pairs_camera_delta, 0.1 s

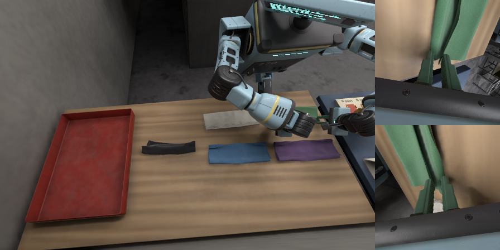R 397 -18 832, -2 -9 100, 3 100 9, 14. L 618 -23 825, -2 -8 100, 2 -100 -8, 14. Base. Camera 1597, -4 -51 -86

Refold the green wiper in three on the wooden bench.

R: position x=+0 y=+1 z=-5 rotation rx=-0.9 ry=-0.3 rz=+0.2 | L: position x=+0 y=+1 z=-5 rotation rx=-0.6 ry=+0.3 rz=-0.1 | base forward=+0 left=+0 turn_left=+0.0
